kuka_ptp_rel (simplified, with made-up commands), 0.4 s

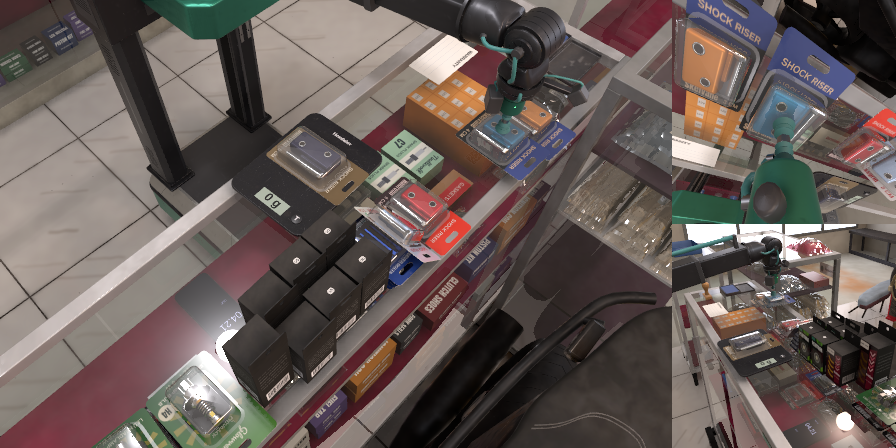R joints -1 98 123 152 0 -98 139, 798 14 60, 0 0 -100, 67 -74 0, 0. Torso joints 672. Camera 1061 -657 820, -37 38 -85, 72 69 -1

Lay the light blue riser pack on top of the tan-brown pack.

PTP_REL {A1 3.88, A2 3.39, A3 -17.3, A4 -17.8, A5 -0.02, A6 -3.35, A7 -4.43}
